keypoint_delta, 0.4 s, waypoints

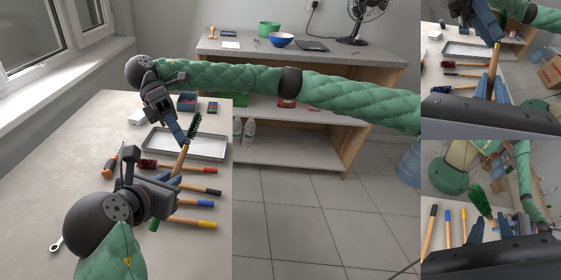R -52 327 440, 53 51 -68, -2 -79 -61, 30. L -69 378 366, 34 42 84, 93 0 -38, 16. Camera 577, 3 59 81, 100 -4 0

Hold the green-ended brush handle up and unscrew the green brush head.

R543575541465361407389379451 L501499500484501506514501494
